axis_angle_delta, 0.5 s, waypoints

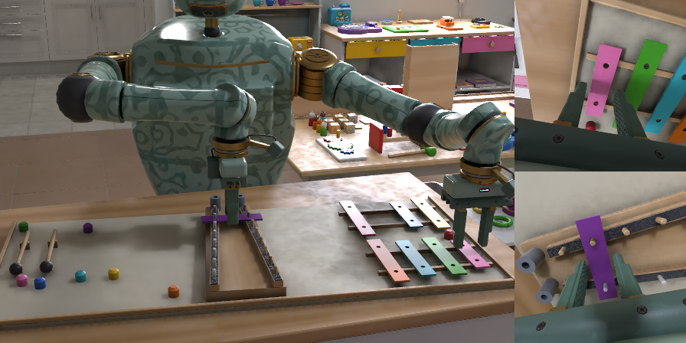R 490 33 916, 0 0 -100, 100 7 0, 34. L 606 460 906, -2 0 -100, 10 -99 0, 36. Base. Camera 1719 7 1456, -94 6 -35, 6 100 0

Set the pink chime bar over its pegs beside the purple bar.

right position: 0.0 0.0 0.0; rotation: 0.53 0.85 -0.05 0.5; gripper: 3.3
left position: 0.2 0.0 -1.6; rotation: 0.34 -0.76 0.56 0.3
